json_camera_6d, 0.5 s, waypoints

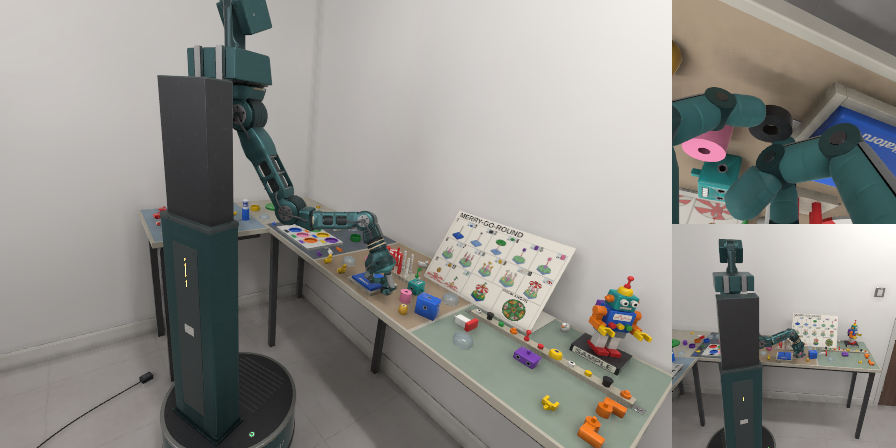R 154 219 1116, 10 87 48, -49 -38 78, 29, tips 0 -22 144, -19 -11 99, -21 12 154. Base. Camera 1391, 9 -94 -32
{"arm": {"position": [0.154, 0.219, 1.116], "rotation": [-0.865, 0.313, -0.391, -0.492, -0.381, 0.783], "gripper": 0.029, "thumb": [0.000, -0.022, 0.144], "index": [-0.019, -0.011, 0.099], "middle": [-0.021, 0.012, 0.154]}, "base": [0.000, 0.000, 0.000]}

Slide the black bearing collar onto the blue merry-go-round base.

{"arm": {"position": [0.153, 0.043, 1.133], "rotation": [-0.759, 0.355, -0.546, -0.650, -0.364, 0.667], "gripper": 0.015, "thumb": [0.000, -0.016, 0.141], "index": [-0.019, -0.011, 0.099], "middle": [-0.012, 0.007, 0.150]}, "base": [0.000, 0.000, 0.000]}
